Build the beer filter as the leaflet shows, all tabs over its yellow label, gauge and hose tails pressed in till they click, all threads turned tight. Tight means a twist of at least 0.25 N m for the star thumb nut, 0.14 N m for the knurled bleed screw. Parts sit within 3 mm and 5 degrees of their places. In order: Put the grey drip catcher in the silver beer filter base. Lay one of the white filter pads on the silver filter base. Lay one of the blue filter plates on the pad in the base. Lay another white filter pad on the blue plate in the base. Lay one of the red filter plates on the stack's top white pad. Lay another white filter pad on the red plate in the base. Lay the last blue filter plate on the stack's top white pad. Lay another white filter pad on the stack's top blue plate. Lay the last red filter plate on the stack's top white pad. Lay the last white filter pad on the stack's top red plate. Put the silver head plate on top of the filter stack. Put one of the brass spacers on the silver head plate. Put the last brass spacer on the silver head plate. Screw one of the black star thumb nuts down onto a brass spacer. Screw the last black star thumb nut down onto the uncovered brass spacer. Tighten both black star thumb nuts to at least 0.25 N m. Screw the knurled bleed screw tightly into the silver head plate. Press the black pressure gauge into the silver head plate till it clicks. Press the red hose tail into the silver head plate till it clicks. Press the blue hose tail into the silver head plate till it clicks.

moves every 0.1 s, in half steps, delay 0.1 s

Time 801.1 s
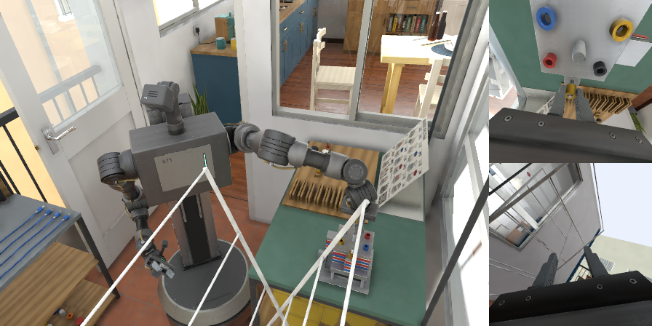C537 R413771444546444431427432506050e357775547 L590733464518591537410500544018e519653466

L498510499
hold
hold
hold
L500500500500500500524
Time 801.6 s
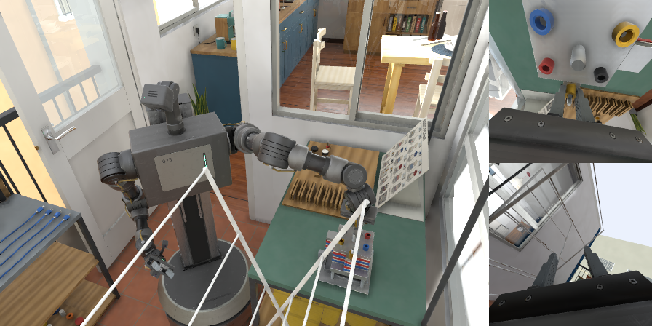C537 R413771444546444430427432506050e357775547 L590736464518591537410500544018e519654465

hold
hold
hold
L502494501
L502484501
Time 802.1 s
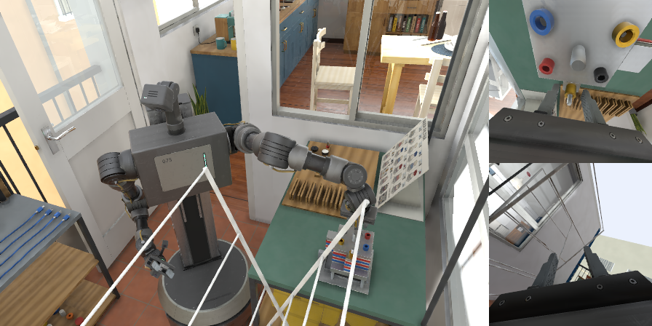C537 R413771444546444430427432506050e357775547 L590735464518591537410500544042e519653466

L503470510498498499510
L507460522497494500500
L513458541496490502500
L523462565496484502500
L530472582494480501500
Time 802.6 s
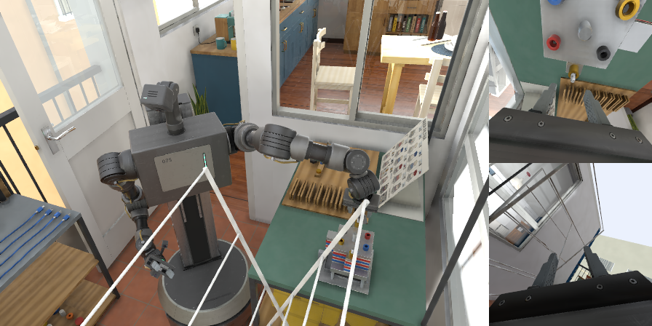C537 R413771444546444430427432506050e357775547 L592727470515592536408500539052e520648469

L535480593493476503500
L530488599493474503500
L522496601492474501500e538474536
L509504602493472500500
L499510602491470499500
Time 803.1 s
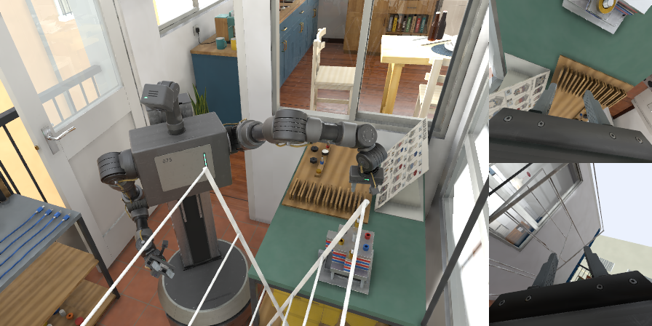C537 R413771444546444431427432506050e357775547 L600723496506595531401501517052e530641478

L492516602491470499500
L489518602492470497500
L488520604492470497500e532488535
L488520604492470497500
L488520604490470498500
